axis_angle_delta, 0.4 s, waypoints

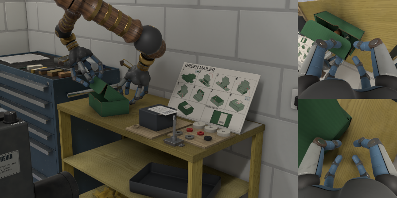R 748 -66 44, -1 47 -88, 85 -46 -26, 59, tips 0 -39 179, 40 0 179, 0 39 179, -39 0 179. L 630 71 137, 18 -49 -85, -53 68 -51, 60, tips 0 40 179, 39 0 179, 0 -39 179, -40 0 179. Base. Camera -746 -1324 573, 77 58 -27, 60 -80 0

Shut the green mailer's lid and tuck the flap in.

right position: 0.0 0.0 0.0; gripper: 6.0; thumb: 0.0 -0.1 0.0; index: 0.0 0.0 0.0; middle: 0.0 0.0 0.0; ring: 0.0 0.0 0.0
left position: -0.4 0.0 -0.8; rotation: 0.32 -0.83 0.46 14.8; gripper: 5.9; thumb: 0.0 0.0 0.0; index: 0.0 -0.1 0.0; middle: -0.1 0.1 0.0; ring: 0.0 0.0 0.0
base: 0.0 0.0 0.0
